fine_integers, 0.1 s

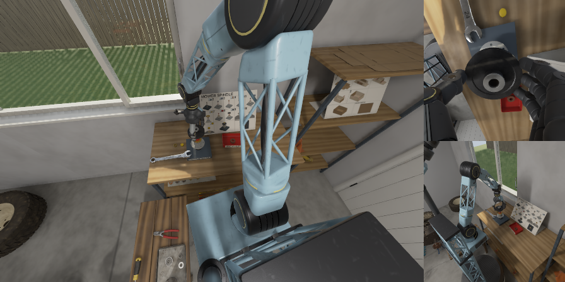R 575 84 215, 1 -1 -100, 90 -44 1, 95, tips 0 -61 176, 30 50 178, 0 57 178, -30 49 178. Camera 11 179 854, 57 -20 -80, -33 -94 0
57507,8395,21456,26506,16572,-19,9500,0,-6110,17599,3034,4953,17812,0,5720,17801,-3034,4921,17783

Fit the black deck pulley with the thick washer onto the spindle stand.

57484,8342,20676,26501,16567,0,8003,0,-3444,17406,3034,3336,17631,0,4192,17720,-3034,3328,17607
